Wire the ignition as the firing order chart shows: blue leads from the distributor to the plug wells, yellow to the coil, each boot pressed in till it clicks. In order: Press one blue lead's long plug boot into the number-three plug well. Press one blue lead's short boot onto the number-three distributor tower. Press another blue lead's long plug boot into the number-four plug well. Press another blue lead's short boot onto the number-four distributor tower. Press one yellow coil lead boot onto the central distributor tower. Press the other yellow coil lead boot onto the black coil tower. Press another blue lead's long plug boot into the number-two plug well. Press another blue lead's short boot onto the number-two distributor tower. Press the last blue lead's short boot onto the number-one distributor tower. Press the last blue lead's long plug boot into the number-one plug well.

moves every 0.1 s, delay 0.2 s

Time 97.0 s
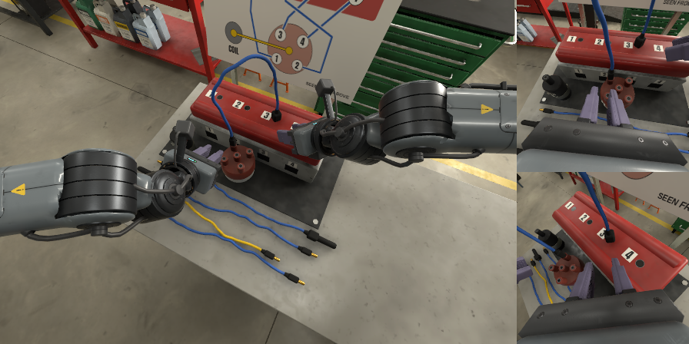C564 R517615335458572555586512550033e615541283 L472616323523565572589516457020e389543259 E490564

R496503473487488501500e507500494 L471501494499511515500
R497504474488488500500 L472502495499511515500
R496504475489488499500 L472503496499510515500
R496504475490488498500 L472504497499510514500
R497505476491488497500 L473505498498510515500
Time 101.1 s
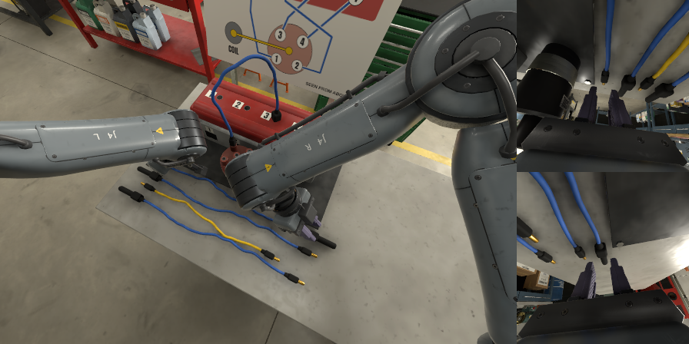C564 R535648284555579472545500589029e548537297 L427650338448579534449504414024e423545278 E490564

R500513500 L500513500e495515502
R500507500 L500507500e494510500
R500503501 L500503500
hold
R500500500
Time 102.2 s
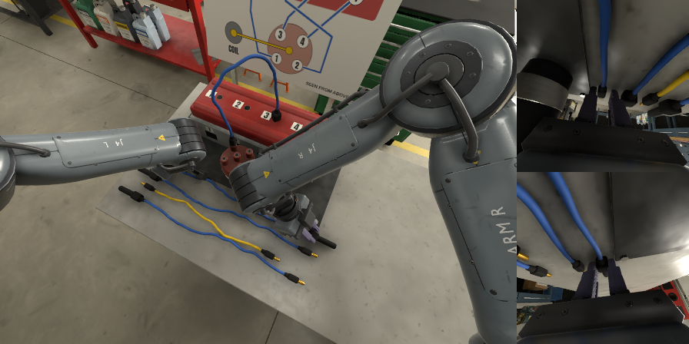C564 R536656283555578472545500589020e546544299 L426657338449579534449504414023e421553279 E490564

hold
hold
R500491498 L500492498
R500482497501500501500 L500483496
R501473497503498502500 L500477495501500499500
R502468497506497503500e513467489 L500475494503499496500
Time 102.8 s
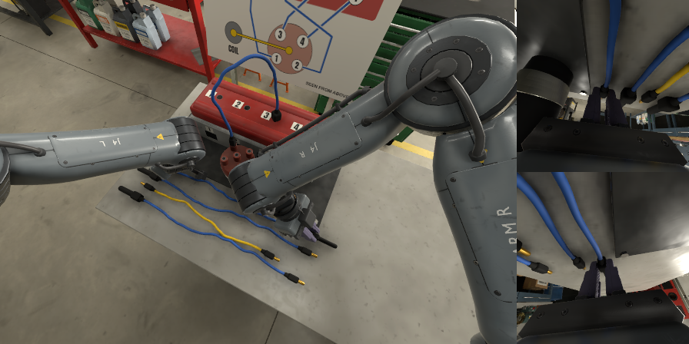C564 R536653283555579472545500589015e546542299 L426654338449579534449504414014e420552279 E490564

R504467499508495504500e518464487 L501476493506498491500
R506468501509494506500e523467486 L502479492508497487500
R506471503510494507500 L503483492508497485500
R506474506510495507500 L504485494509497484500
R506476508509495507500 L504487494509497484500
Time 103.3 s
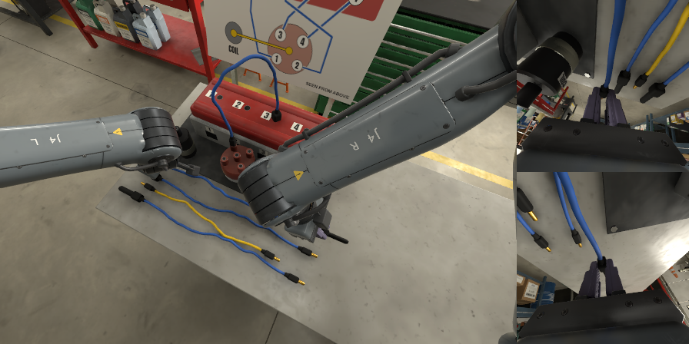C564 R538636283549586488538491592015e556526293 L427642334460582541454520414014e409542272 E490564

R506478509509495507500 L504488494508497483500
R506480511509495508500 L504488493507497483500
R505481512509495509500 L504488493507498483500
R505481514508496509500 L504489494506498483500
R504482515507497509500 L504489494506497483500
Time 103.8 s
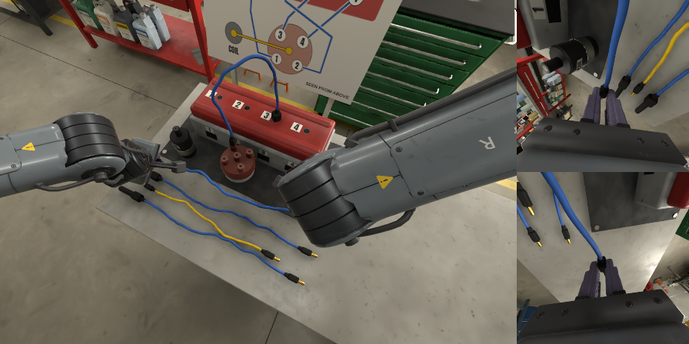C564 R541624288536593509531479593015e572514285 L429635330484584552470546416014e389541258 E490564

R503483517507497509500 L505488494505497483500
R503484519508497510500e534497482 L505488493505497483500
R502485521507499510500 L504488492504497482500
R502486522506500510500 L505488492503496482500
R501486523506500511500 L505487493503496482500
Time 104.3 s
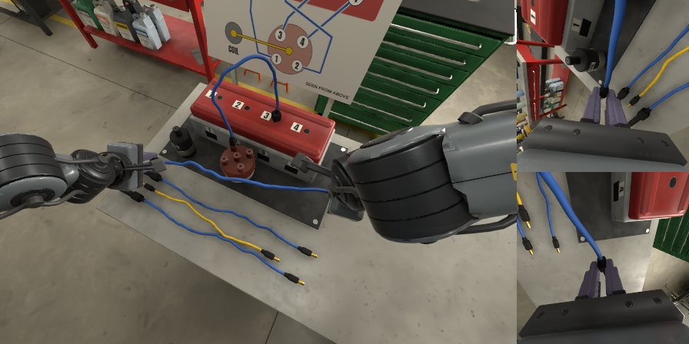C564 R543614297518595524530472591015e592510276 L432628326507580560492561421014e374546241 E490564

R500486525507501512500 L507487493502496482500e487510474
R499487525506503512500 L508488492501495483500
R499488526505504512500e528520495 L508487493500495483500
R498489527505506512500e527525500 L509487494500494483500
R498490527506507513500e522522498 L511488493499493483500
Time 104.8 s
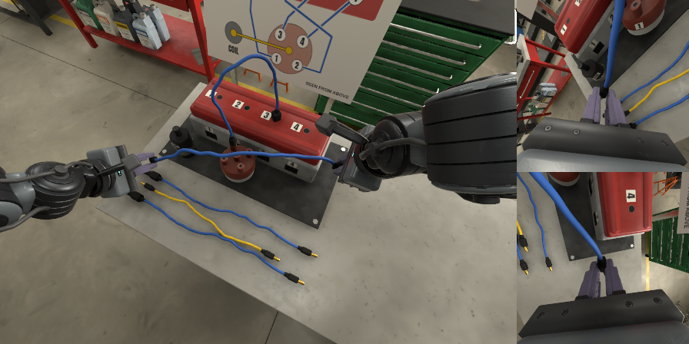C564 R543607310498594534539469587015e610516269 L435621322527571565520561424014e365553227 E490564

R497491526506508513500 L513489494498492483500
R497492525505510513500 L515489495497492484500
R496492525505512512500 L517489496496491485500
R495493524505512512500 L520490497496490486500
R495495521505513512500 L522492499496489487500
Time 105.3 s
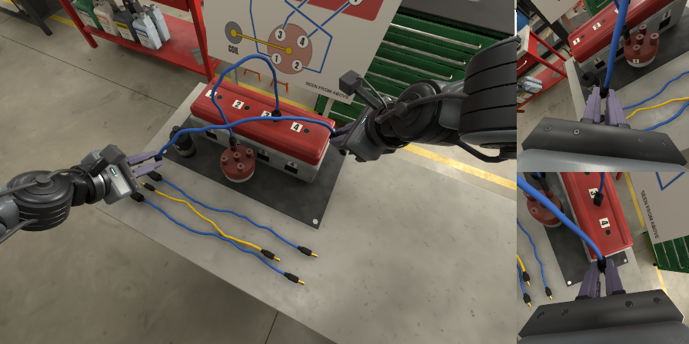C564 R542602325482587545560473576015e621526268 L442615319539563567548548427014e362557220 E490564

R495496518505514512500 L524494500496489488500
R495498516505514511500 L526496501496489489500
R494499514505514510500 L528497503495489490500e514487530
R494500512505515509500 L530498505495488490500e519483535
R494500511505515509500 L531499506496488491500
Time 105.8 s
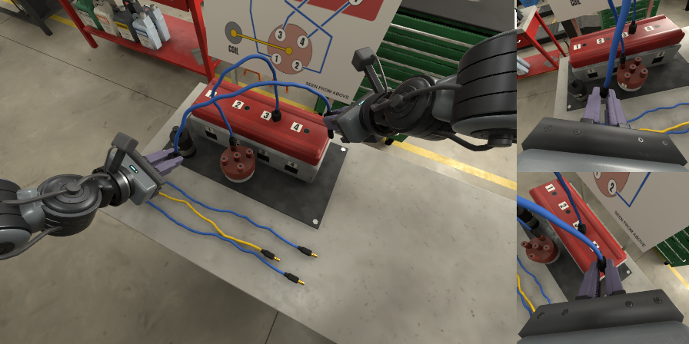C564 R539600335478578558582483555015e623530270 L455612318539560570572528436014e365554228 E490564

R494502509505515509500e485493510 L534502506496487492500
R494504507506515508500 L536503508496487493500
R494505507506516507500 L537505510496487493500
R493506506505516507500 L537506511496487493500
R493507505505514506500 L536507512497487494500
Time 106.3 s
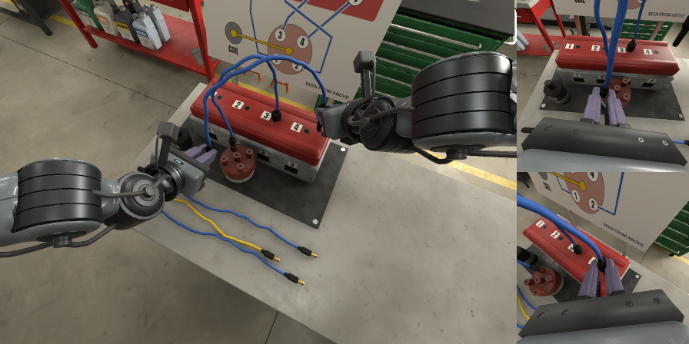C564 R536601341485568571596493527015e615528276 L474612322531560574588510454014e380546250 E490564

R495508505505512505500 L532509512498489495500e550494534
R497509505503507503500 L526510511499493497500
R498510505501503501500 L520509510499497499500
R498509504 L513509508
R499506504 L507507506500500500500
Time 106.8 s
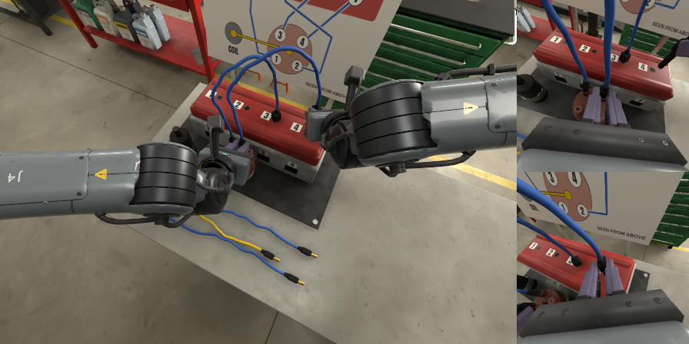C564 R533606344495562578600501506015e600526285 L492617329522561576596500472014e407543272 E490564

R499503503
L501501501
hold
hold
hold
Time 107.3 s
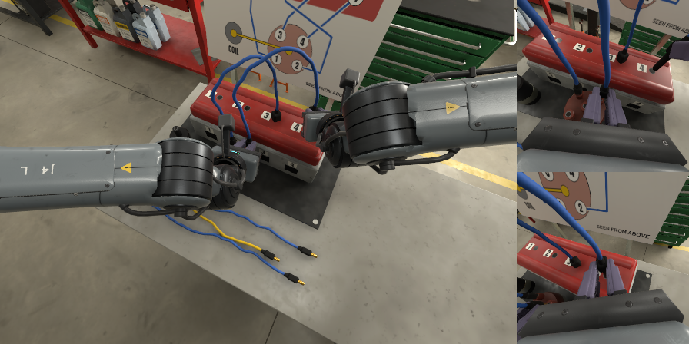C564 R532608345495562578600501506018e600527286 L494619331522561576596500472014e409545273 E490564

hold
hold
R500502500 L499501500
R499503500500500499500 L498502500
R499504500 L499503500
R499504500 L500504500
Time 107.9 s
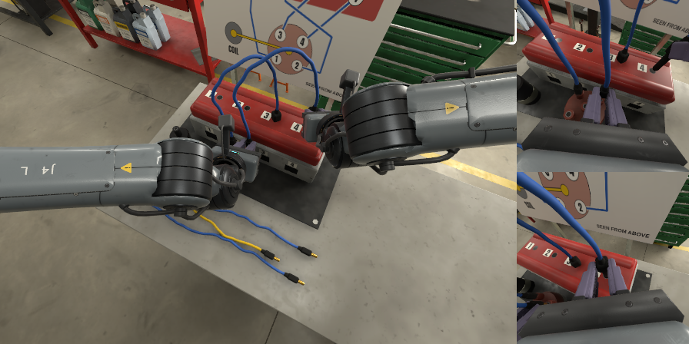C564 R532608345495562578600500506022e600527286 L494620331522561576596500472014e409545273 E490564

R500505500 L500504500
R500505500 L500505500
R500506500 L500506500
R500506500 L501506500
L500504500
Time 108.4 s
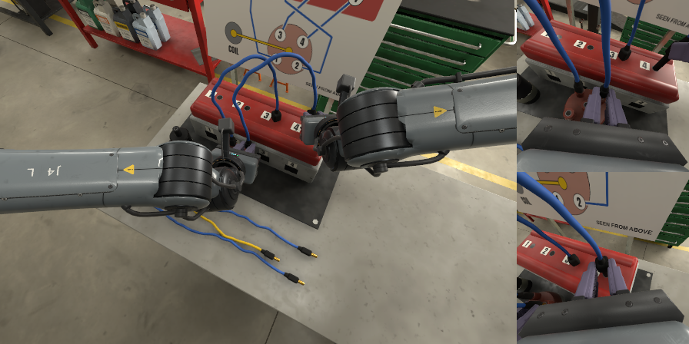C564 R532611345495562578600500506022e598528288 L493622331522561576596500472014e409546273 E490564

Re498497499
hold
hold
R500507500 L500505500
R500515500e501514507 L499507500
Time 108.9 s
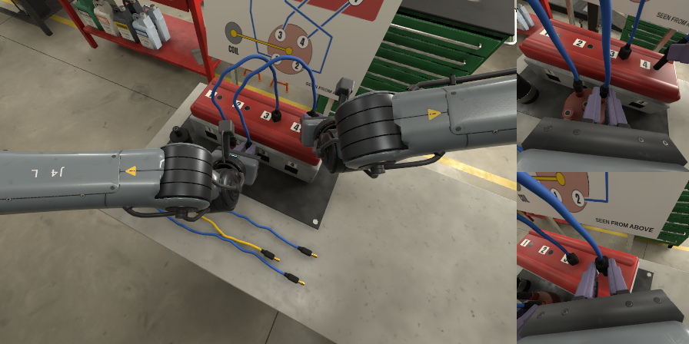C564 R532612345495562578600500506022e598528288 L494623331522561576596500472014e409547274 E490564

R500518500e503521510 L499508500
R501519500e502519509 L500509500
R501520500 L500511500
R501523500 L500513500
R500519500 L499511500
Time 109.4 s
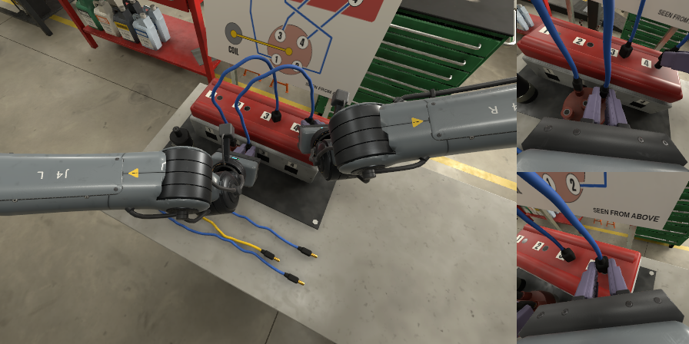C564 R532619345495561579600500506022e598535291 L494625331522560577596500472014e409549274 E490564

R500514500 L499511500
R500512500
hold
hold
R500507499 L499506500
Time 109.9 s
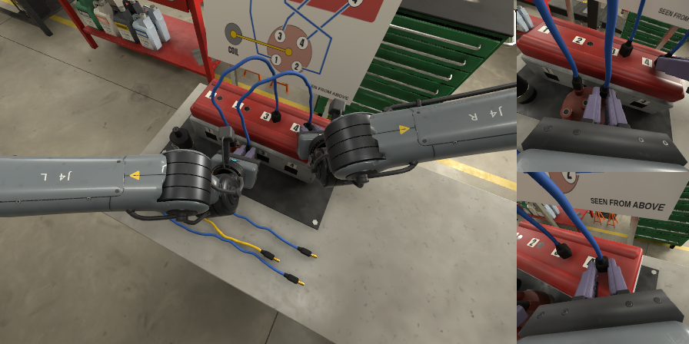C564 R532623345495560580600500506022e597538293 L493626331523559577596500471014e408550274 E490564

R500502499 L499502500
R500500499 L499500500
R500498499 L499498500
hold
R500498499
hold
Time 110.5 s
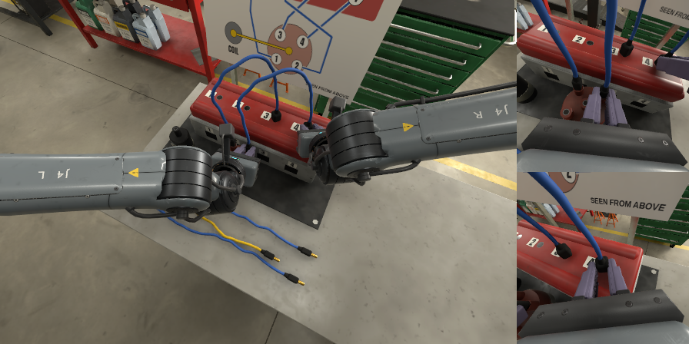C564 R532622345495561579600500506022e598538293 L494625331523561576596500471014e409549274 E490564

hold
R500499500 L499499500
R500500500499500500511 L499500500500499500510
R500501500 L499501500500499500506
L500501500500500500500
hold
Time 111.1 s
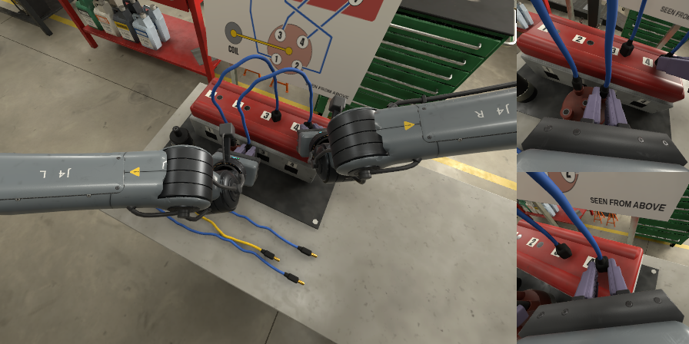C564 R532622346495562578600500507022e598538293 L494626331522561576596500472014e409549274 E490564

L500500500
hold
hold
R500500500
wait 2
R501496492 L498496495
R501491484 L497492489
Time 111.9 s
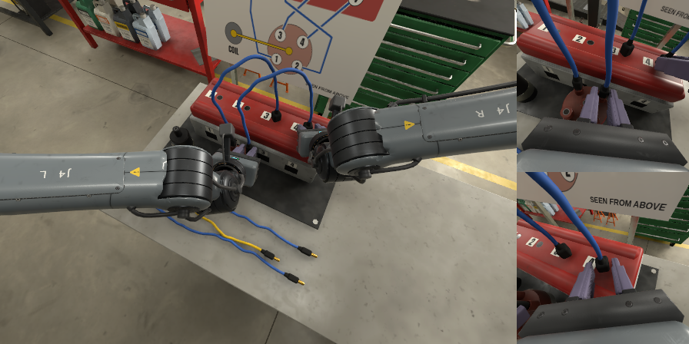C564 R532623345495562578600500506033e598538292 L493626331522561576596500472020e409549274 E490564

R501488476 L495489483e498487495
R501486471498500500500e493481493 L493486481500502502500e495484492
R499488471491500500500 L488486481499506506500
R496491474485499501500 L483489482498510510500
R493496477482498501500 L479492486498511512500
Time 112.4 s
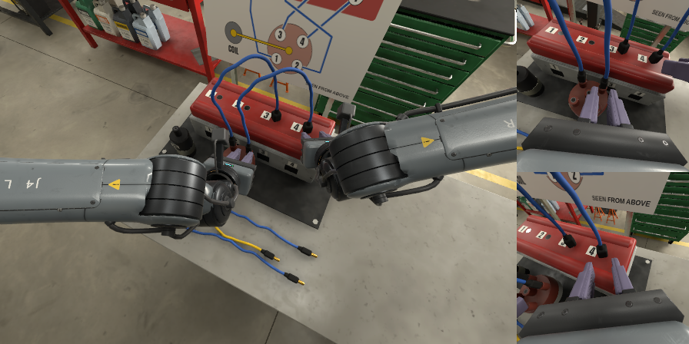C564 R533617334494565576600500507033e597532290 L491620323523562575595502469020e407544272 E490564

R491500479482497501500 L477495489498511512500
R490502481482496502500 L475498492497512512500
R489503482482496502500 L474501494497512513500
R488504483483496502500 L473502495498512513500
R488505483484495502500 L472502496498511513500e482496481
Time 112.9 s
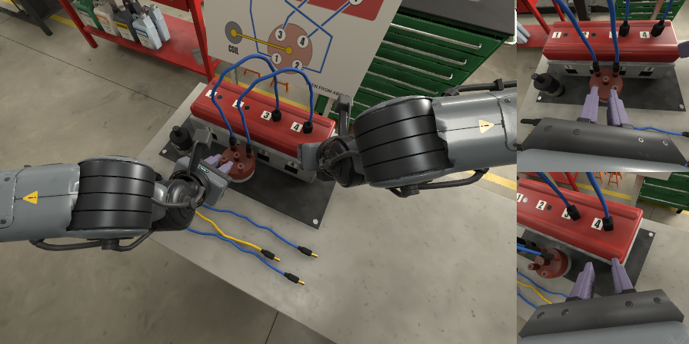C564 R528616322489585551599506511033e603529286 L478617317524570567584521449020e394539262 E490564

R488505482484494503500 L472503498497511513500e486495483
R489505481484493503500 L473504499497511514500
R490506481485493502500 L473505499497511514500
R490506480486492501500e497502503 L473506499497511514500
R489505479487492501500 L474506499496510514500
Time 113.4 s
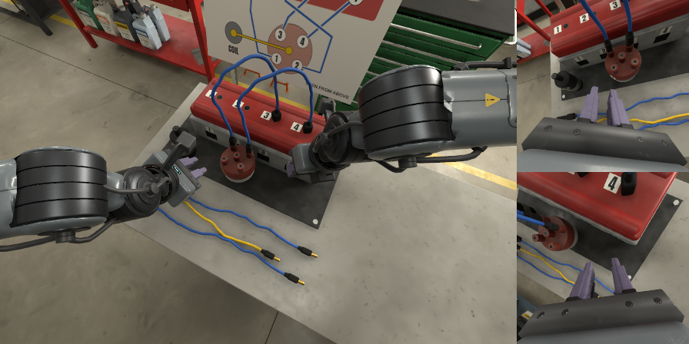C564 R522618312481596521597515519033e605532286 L463618315518578559563537431020e385538252 E490564

R491505479488491501500 L475506500496510514500
R491505479489490500500 L475506501496510513500
R491505479490490500500 L475507501496510514500
R491506478490490499500 L476507501496510514500e505493501
R493506479491489498489 L478508501496509514504
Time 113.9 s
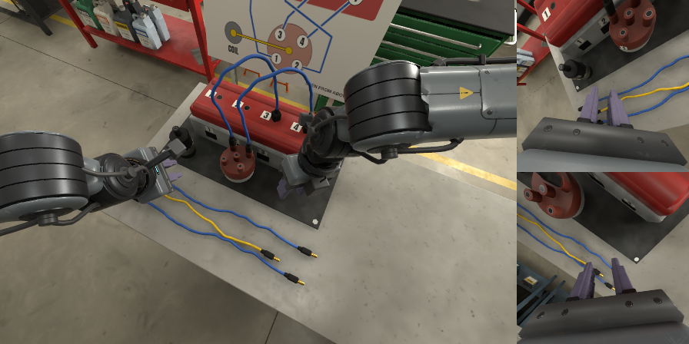C564 R516621300479598496593521531033e602534289 L449622315508586551537545418020e382537248 E490564

R493506479492488497500 L478508501495509514500
R493506479493488497500 L478508501495509514500
R492506479494488496500 L480508502495509514500
R493507480495487495500 L481509501494509515500
R493508482496486493500 L482508502494509514500
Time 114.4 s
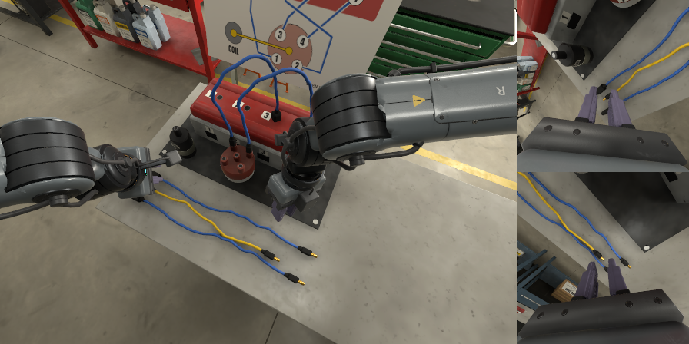C564 R512625288487596477585523547022e594535293 L436626316492590543509544410024e384534249 E490564

R494508483496486492500e462493506 L482509502494509514500
R493509484496487492500e460494504 L484509501493509514500
R494510487497487491500 L486510501493509513500
R494512488498486490500 L488510502493509513500
R494513489498486489500 L488511502492509514500
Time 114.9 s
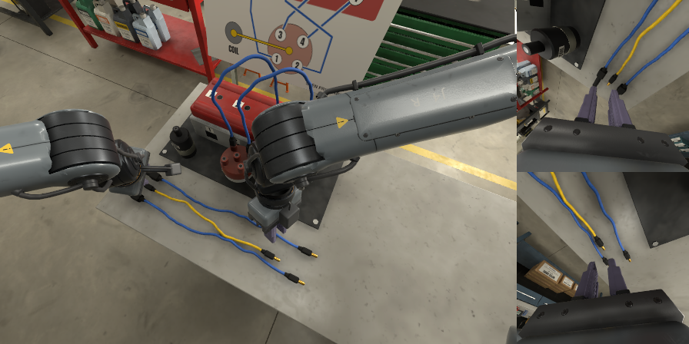C564 R509629279508594468573516566022e575533297 L427631317475590535482531407024e391532255 E490564

R495514492498487489500 L490511501492508513500
R495515494499488488500 L492512501493508512500
R496516495499489488500 L495513501494508511500
R496517496499490490500 L496514501494507510500e521504515
R498516499500493493500 L497515501495505507500
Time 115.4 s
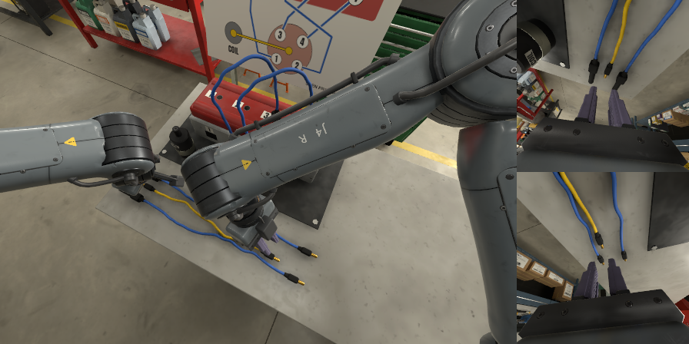C564 R506637274536589470557504582022e548534296 L421637318459587528461511408024e401534264 E490564

R499516500500495495500 L499514501497504505500
R499513500 L499512500
R499510499 L499509500
L500505500500500500500
hold
